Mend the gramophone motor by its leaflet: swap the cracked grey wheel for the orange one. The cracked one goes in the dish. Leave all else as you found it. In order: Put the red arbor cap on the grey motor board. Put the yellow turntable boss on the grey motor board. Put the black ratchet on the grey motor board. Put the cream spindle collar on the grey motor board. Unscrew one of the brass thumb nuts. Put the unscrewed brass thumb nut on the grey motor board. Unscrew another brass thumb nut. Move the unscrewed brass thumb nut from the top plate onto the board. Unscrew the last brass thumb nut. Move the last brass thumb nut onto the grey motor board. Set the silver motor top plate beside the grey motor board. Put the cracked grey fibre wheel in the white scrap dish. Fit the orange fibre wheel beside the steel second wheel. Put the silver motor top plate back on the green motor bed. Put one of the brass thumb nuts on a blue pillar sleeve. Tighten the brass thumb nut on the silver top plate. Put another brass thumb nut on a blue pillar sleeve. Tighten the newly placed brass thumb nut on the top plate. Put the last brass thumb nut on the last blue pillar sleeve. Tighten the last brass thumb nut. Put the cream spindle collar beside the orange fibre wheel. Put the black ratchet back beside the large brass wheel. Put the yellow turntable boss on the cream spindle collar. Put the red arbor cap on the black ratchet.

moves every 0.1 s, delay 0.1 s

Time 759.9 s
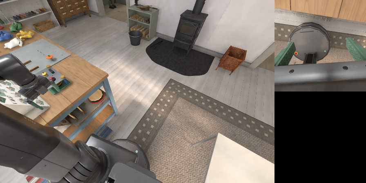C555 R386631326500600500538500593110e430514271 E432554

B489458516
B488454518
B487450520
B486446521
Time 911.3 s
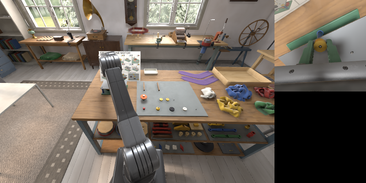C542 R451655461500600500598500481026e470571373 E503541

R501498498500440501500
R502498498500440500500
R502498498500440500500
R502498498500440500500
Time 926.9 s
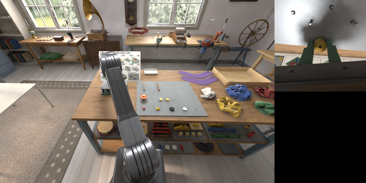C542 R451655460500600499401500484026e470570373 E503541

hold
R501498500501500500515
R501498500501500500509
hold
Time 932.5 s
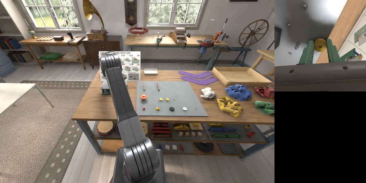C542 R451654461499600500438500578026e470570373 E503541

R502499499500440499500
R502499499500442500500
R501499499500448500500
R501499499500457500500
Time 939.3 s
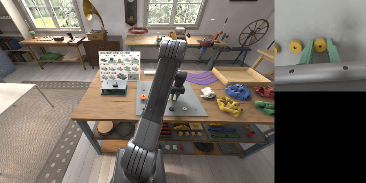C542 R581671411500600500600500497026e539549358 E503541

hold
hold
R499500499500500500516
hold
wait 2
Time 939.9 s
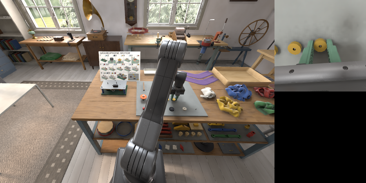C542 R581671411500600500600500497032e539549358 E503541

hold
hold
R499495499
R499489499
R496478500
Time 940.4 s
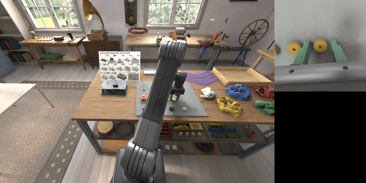C542 R581671411500600500600500497042e538548357 E503541

R491466501
R480461503
R467463506
R458469508
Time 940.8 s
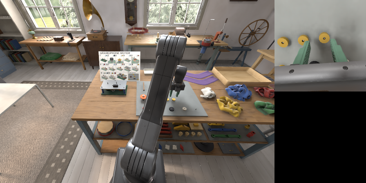C542 R575657412500600501600500497042e531540352 E503541

R453475509
R451480509
R449484510
R448488510500500501517
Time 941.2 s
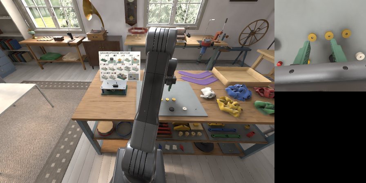C542 R555647417501600500600499497042e520535348 E503541

R447490510
R448491509
R448492510
R447494510
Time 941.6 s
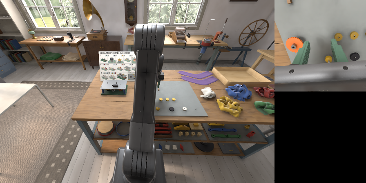C542 R533643421500600500600500497060e509533347 E503541

R447495510
R448495510
R448496510
R447497510
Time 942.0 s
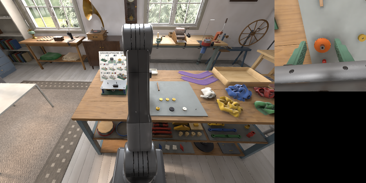C542 R511641426500600500600500497059e499534348 E503541

R447498510
R448498510
R448499510
R448499510
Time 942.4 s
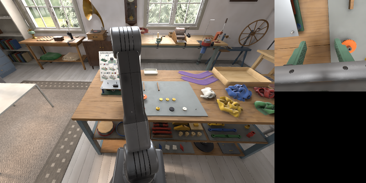C542 R488640431500600500600500497059e489537350 E503541

R448499510
R449499509
R452500508
R460500507
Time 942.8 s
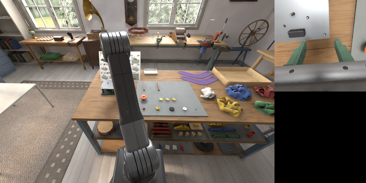C542 R466640435500600500600500497059e479542353 E503541

R473499505
R486499503
hold
R499499499
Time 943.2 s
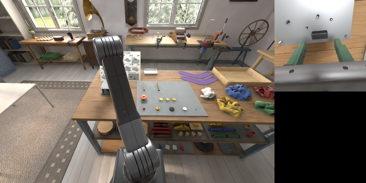C542 R456640438500600500600500497059e475545354 E503541

R501499499500500500500
R501499499
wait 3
R502499499
R503499498
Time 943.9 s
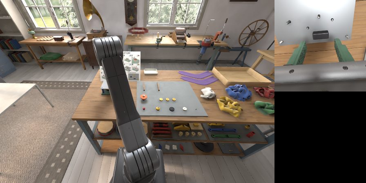C542 R456640438500600500600500497059e475545354 E503541

hold
R501499499
hold
hold
R501503499
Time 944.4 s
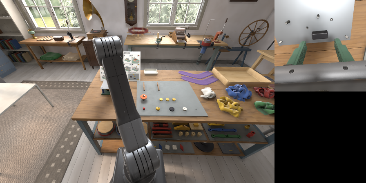C542 R456640437500600500600500497059e475545354 E503541

R501509499
R500518499
R500524499
R500525499
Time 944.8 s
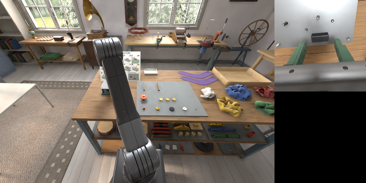C542 R456648437500600500600500497059e474547357 E503541

R501522499
R501516499
R501510499
R501505499
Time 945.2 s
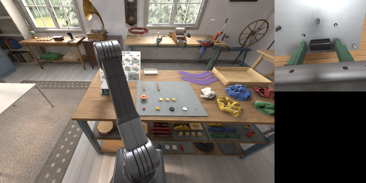C542 R456655437500600500600500497059e473550359 E503541

hold
hold
R501499499500500500460
R501499499500500500460
R501499499500500500460
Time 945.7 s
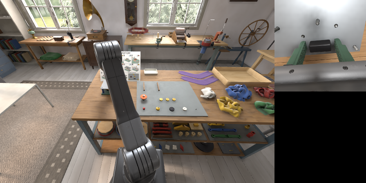C542 R456656437500600500600500497058e473550359 E503541

R501499499500500500460
R501499499500500500490
R500499499500500500490
R500499499500500500490
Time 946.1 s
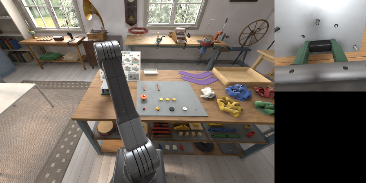C542 R456656437500600500600500497044e473550359 E503541

hold
hold
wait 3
R501493499
R501488499
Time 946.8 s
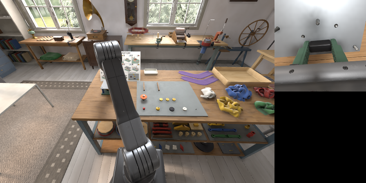C542 R456656437500600500600500496044e473550359 E503541

R501482499
R501479499
R502478500
R505479500
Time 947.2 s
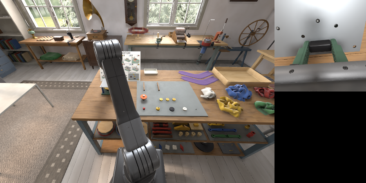C542 R456649437501600499600499497044e474547357 E503541

R519481501
R534483503
R546487504501500501500
R550491505
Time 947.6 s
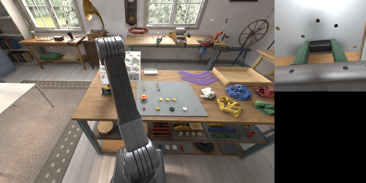C542 R466642438500600500600500497044e481544356 E503541

R553494505
R553496505
R553497505
R553497505
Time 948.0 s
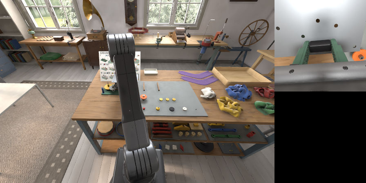C542 R488641441500600500600500497044e491542357 E503541

R554498505500499500500
R553499505
R553499505
R552499504
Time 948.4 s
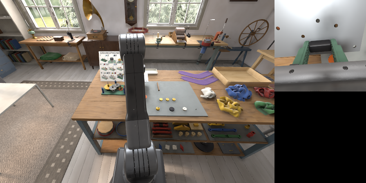C542 R510641443499600499600501498044e502544360 E503541

R552502504
R551505505
R548510505
R542513504
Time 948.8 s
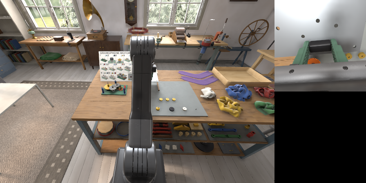C542 R532643445499600499600500498044e512548364 E503541

R527515502
R513512500
R503507499
R500500499501499500500
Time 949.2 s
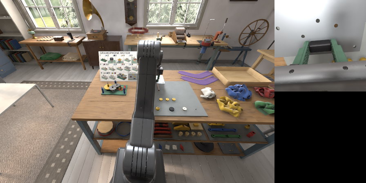C542 R543649446500600499600500498044e516552367 E503541

hold
R499498499501500500500
hold
hold
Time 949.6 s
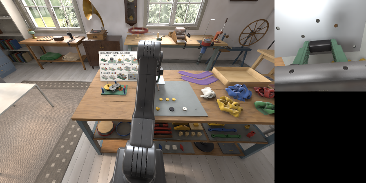C542 R543650446500600500600500498044e516551367 E503541

hold
hold
R499497500
R498497500
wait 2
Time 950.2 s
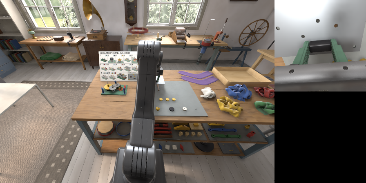C542 R542649447500600500600500498044e516551367 E503541

hold
R500505499
R500513499
R500523499
R499529499
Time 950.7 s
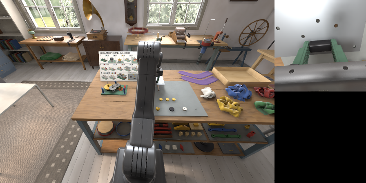C542 R542653447500600500600500498044e516554368 E503541

R499528499
R500522499
R500514499
R500508499
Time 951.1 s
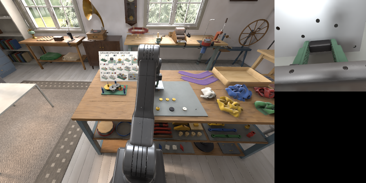C542 R542665446500600500600500498044e516558372 E503541

R499503499
hold
hold
hold
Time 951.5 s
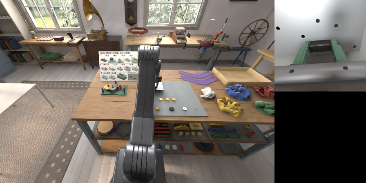C542 R542667447500600500600500498044e516559372 E503541

R500500499500500500514
hold
hold
hold
R499495500
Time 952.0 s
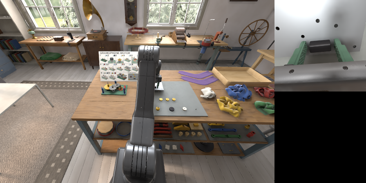C542 R542667447500600500600500498058e516559372 E503541

R499488500
R496478499
R490470499
R478467500
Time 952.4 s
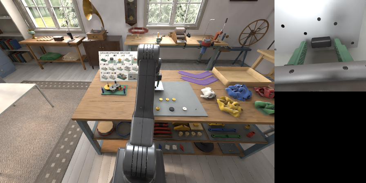C542 R540659447500600500600500498058e515555370 E503541

R462472501
R451479501499498500500
R447486500497495499500
R446490501495492499470
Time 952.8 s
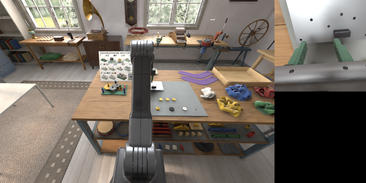C542 R522650447501600498600499502058e505550367 E503541

R446492500494490499500
R446494500494489499500
R446495500494489499500
R446497500494490499500
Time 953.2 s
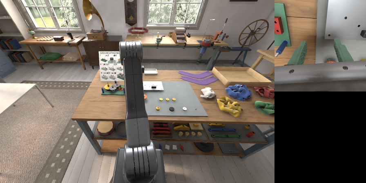C542 R499647448504599490598498517041e493554368 E503541

R446498500494490500500
R446498500495491500500
R446498500495492499500
R448499500496493499500
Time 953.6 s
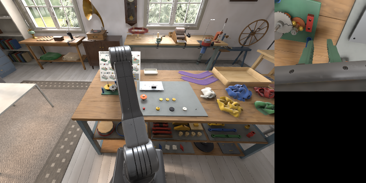C542 R475646448507598482595499531028e480561371 E503541

R450499500496493500500
R459499500497494500500
R472499500498496500500
R485499499499498500500
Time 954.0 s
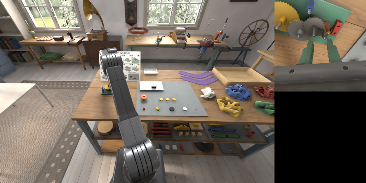C542 R458646449510597478592499539028e471569373 E503541

R495499499499499501500
hold
hold
hold
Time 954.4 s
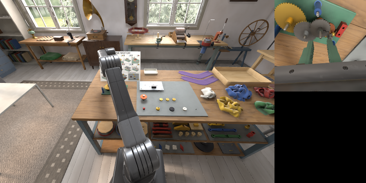C542 R456646449509597478592500539028e470570373 E503541

hold
hold
R502499498
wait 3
R501506499
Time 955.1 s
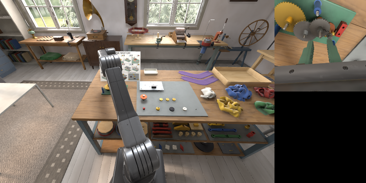C542 R456646449509597478592500539028e470570373 E503541

R501514499
R501522499
R501525499
R501522499
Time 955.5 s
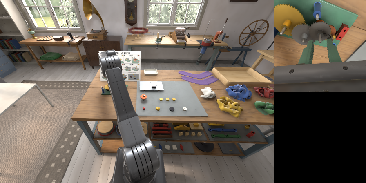C542 R456654449509597478592500539028e469573374 E503541

R501515499
R501507499
hold
hold
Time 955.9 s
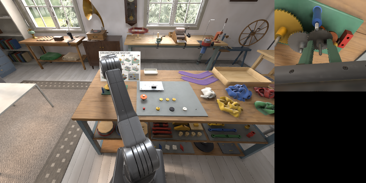C542 R456659449509597477592500539028e469574375 E503541

R501499499500500500472
hold
hold
hold
hold
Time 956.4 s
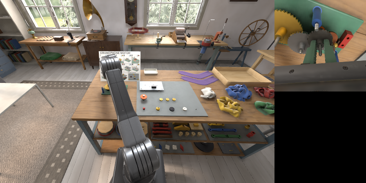C542 R456659449509597477592500539015e469575375 E503541

hold
R501492499
R501485499
R501479499
R501476499
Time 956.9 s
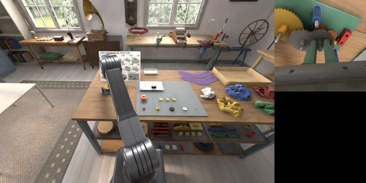C542 R457655449509597477592500539015e469573374 E503541

R500474499
R500474499
R501475499
R501475499
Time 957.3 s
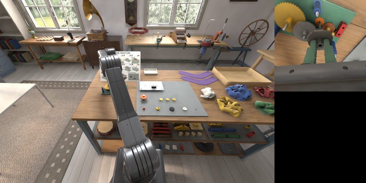C542 R456644449510597477592500539015e470570373 E503541

R502474499
R505474499
R518477502
R532481505501500500500
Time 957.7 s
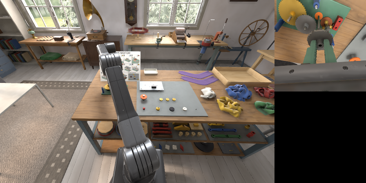C542 R459634449510597478592500540015e472567372 E503541

R538488507503502500500
R535493507506505500500
R533496507509508501500
R533497508512509502500
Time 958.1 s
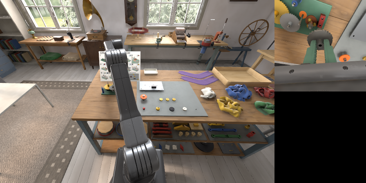C542 R474631453508599485594498533015e480560370 E503541

R538497510514510502500
R544497511514511501500
R549498511513511501500
R551498512513510502500
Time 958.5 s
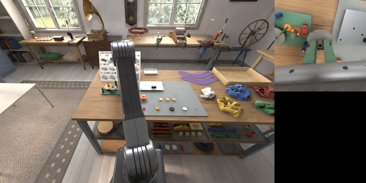C542 R492630458504600503598495517015e490551365 E503541

R552498512513509502500
R552498512512509501500
R550498512513510501500
R547500511514510501500
